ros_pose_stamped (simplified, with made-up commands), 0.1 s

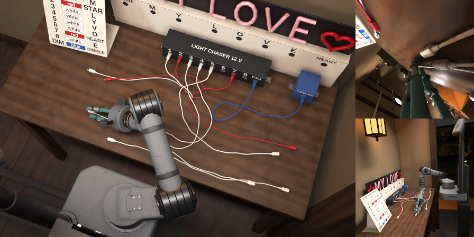R 379 305 25, 7 86 -50, -3 -50 -87, 26. Base. Camera -74 -238 1522, 34 14 -93, 35 -94 -1
pose: {position: {x: 0.3789, y: 0.3054, z: 0.0249}, orientation: {x: -0.866, y: 0.032, z: -0.023, w: 0.499}}
gripper: {position: 0.0257}
base: {forward: 0.0000, left: 0.0000, turn_left: 0.000}

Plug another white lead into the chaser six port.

pose: {position: {x: 0.3789, y: 0.3062, z: 0.0216}, orientation: {x: -0.866, y: 0.033, z: -0.024, w: 0.499}}
base: {forward: 0.0000, left: 0.0001, turn_left: 0.000}
